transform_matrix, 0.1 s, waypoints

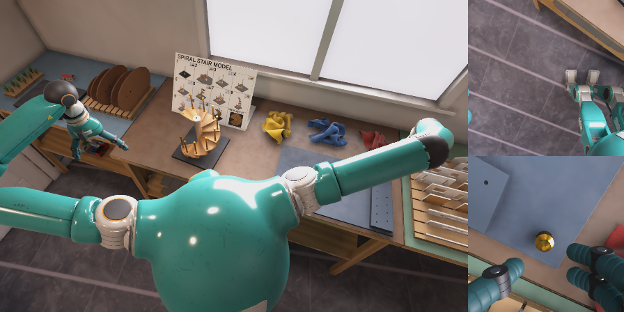R 193 -764 101, 0 0 -100, 100 2 0, 36, tips 0 -28 145, 12 26 146, -12 25 146. L 322 331 326, 0 0 -100, 0 -100 0, 126, tips 0 75 145, 12 -74 147, -12 -74 147. Base. Camera -244 4 992, 56 -11 -82, -20 -98 0
right matrix: -0.021 1.000 0.003 0.193 1.000 0.021 -0.002 -0.764 -0.002 0.003 -1.000 0.101; gripper: 0.036; thumb: 0.000 -0.028 0.145; index: 0.012 0.026 0.146; middle: -0.012 0.025 0.146
left matrix: 1.000 0.000 0.000 0.322 0.000 -1.000 0.004 0.331 0.000 -0.004 -1.000 0.326; gripper: 0.126; thumb: 0.000 0.075 0.145; index: 0.012 -0.074 0.147; middle: -0.012 -0.074 0.147
base: 0.000 0.000 0.000

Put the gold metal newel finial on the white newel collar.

right matrix: -0.022 1.000 0.004 0.190 1.000 0.022 -0.002 -0.767 -0.002 0.003 -1.000 0.064; gripper: 0.037; index: 0.012 0.027 0.147; middle: -0.012 0.027 0.147
left matrix: 1.000 0.000 0.000 0.321 0.000 -1.000 0.004 0.331 0.000 -0.004 -1.000 0.326
